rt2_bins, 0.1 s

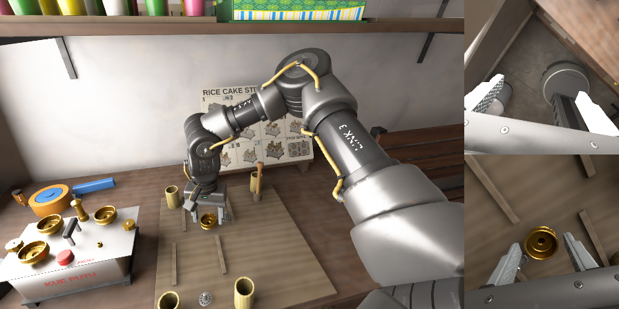R 531 -243 43, 0 0 -100, 64 77 0, 64. L 361 396 281, 0 0 -100, 10 -99 0, 110. Base. Head -34 32. Camera 124 -50 541, 70 -48 -53, -56 -83 0

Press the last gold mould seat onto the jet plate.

0 128 128 128 128 128 128 106 128 128 128 128 128 128 0 128 128 128 128 128
